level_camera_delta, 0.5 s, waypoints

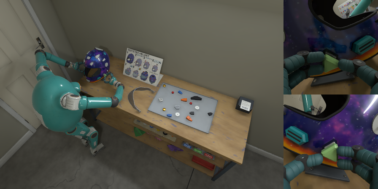R -447 1307 1293, -74 -7 67, 60 -51 61, 21, tips 0 -21 129, 12 17 131, -12 17 131. L -683 1300 1418, 96 1 -27, -24 51 -83, 21, tips 0 20 130, 12 -18 131, -12 -18 130. Base. Camera 2211, -4 79 62, 100 5 0

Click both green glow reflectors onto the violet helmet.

R489499509500500500485t500514491i500488494m500490495 L514500496500500500485t500486492i500511494m500512494 B500500500
